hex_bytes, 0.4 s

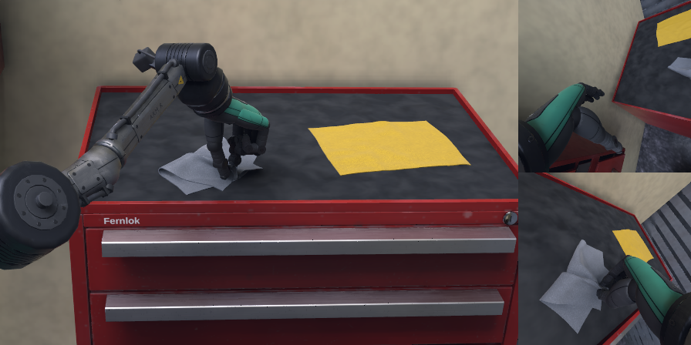R -24 562 1152, 0 100 0, 66 -1 76, 0, tips 16 36 124, 17 53 125, 7 44 70, -9 40 62, -21 39 56. L -343 317 1323, 0 100 0, -65 0 -76, 96, tips 15 12 123, 21 -106 124, 4 -106 125, -13 -107 122, -28 -104 102. Camera 1541, 2 44 90, 100 -3 0

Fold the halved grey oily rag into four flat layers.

8118037DF8018007E4FFF7FF7E58047F682180C8008017DB7F580B7EC7FB80F7DF800800800800800800000800800800800800800800800800800800800800800800
